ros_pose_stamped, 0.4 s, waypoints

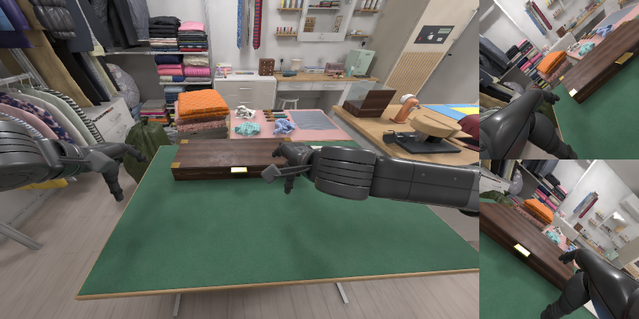R 492 -144 955, 32 0 -95, 95 7 32, 96, tips 15 -11 123, 24 106 124, 7 106 125, -9 40 66, -21 39 59. L 475 260 968, 18 -2 -98, -98 10 -18, 96, tips 15 13 123, 24 -106 124, 6 -106 126, -10 -40 66, -21 -39 59. Base. Head -3 30. Camera 169 -4 1270, 77 -4 -64, -5 -100 1
right_pose: {position: {x: 0.4915, y: -0.1440, z: 0.9546}, orientation: {x: 0.673, y: 0.722, z: 0.111, w: 0.116}}
right_gripper: {position: 0.0960}
right_thumb: {thumb_x: 0.0150, thumb_y: -0.0113, thumb_z: 0.1231}
right_index: {index_x: 0.0237, index_y: 0.1057, index_z: 0.1243}
right_middle: {middle_x: 0.0066, middle_y: 0.1063, middle_z: 0.1255}
right_ring: {ring_x: -0.0095, ring_y: 0.0398, ring_z: 0.0660}
right_little: {little_x: -0.0214, little_y: 0.0391, little_z: 0.0594}
left_pose: {position: {x: 0.4749, y: 0.2600, z: 0.9682}, orientation: {x: -0.666, y: 0.740, z: -0.065, w: 0.060}}
left_gripper: {position: 0.0960}
left_thumb: {thumb_x: 0.0145, thumb_y: 0.0125, thumb_z: 0.1228}
left_index: {index_x: 0.0243, index_y: -0.1060, index_z: 0.1242}
left_middle: {middle_x: 0.0063, middle_y: -0.1062, middle_z: 0.1257}
left_ring: {ring_x: -0.0102, ring_y: -0.0402, ring_z: 0.0658}
left_little: {little_x: -0.0214, little_y: -0.0388, little_z: 0.0592}
base: {forward: 0.0000, left: 0.0000, turn_left: 0.000}
head: {pan: -0.051, tilt: 0.524}

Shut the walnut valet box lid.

right_pose: {position: {x: 0.4902, y: -0.1455, z: 0.9555}, orientation: {x: 0.674, y: 0.722, z: 0.107, w: 0.112}}
right_thumb: {thumb_x: 0.0155, thumb_y: -0.0116, thumb_z: 0.1234}
right_index: {index_x: 0.0236, index_y: 0.1054, index_z: 0.1247}
right_middle: {middle_x: 0.0065, middle_y: 0.1059, middle_z: 0.1254}
right_ring: {ring_x: -0.0095, ring_y: 0.0398, ring_z: 0.0661}
right_little: {little_x: -0.0212, little_y: 0.0392, little_z: 0.0594}
left_pose: {position: {x: 0.4749, y: 0.2600, z: 0.9683}, orientation: {x: -0.666, y: 0.740, z: -0.066, w: 0.060}}
left_thumb: {thumb_x: 0.0147, thumb_y: 0.0126, thumb_z: 0.1228}
left_index: {index_x: 0.0242, index_y: -0.1060, index_z: 0.1244}
left_middle: {middle_x: 0.0063, middle_y: -0.1064, middle_z: 0.1257}
left_ring: {ring_x: -0.0103, ring_y: -0.0401, ring_z: 0.0658}
left_little: {little_x: -0.0210, little_y: -0.0388, little_z: 0.0592}
base: {forward: 0.0000, left: 0.0001, turn_left: 0.000}
